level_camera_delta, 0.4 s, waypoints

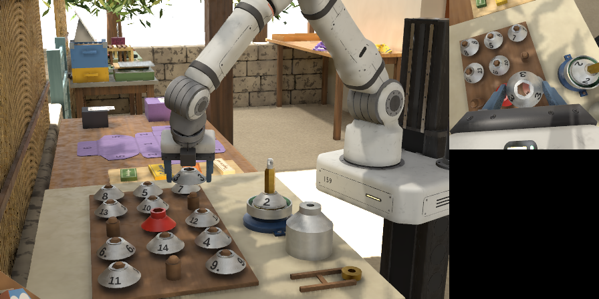R -81 388 1165, -3 87 49, 100 2 4, 76. Camera 511, 0 27 96, 100 1 0

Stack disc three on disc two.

R647458535500530499490
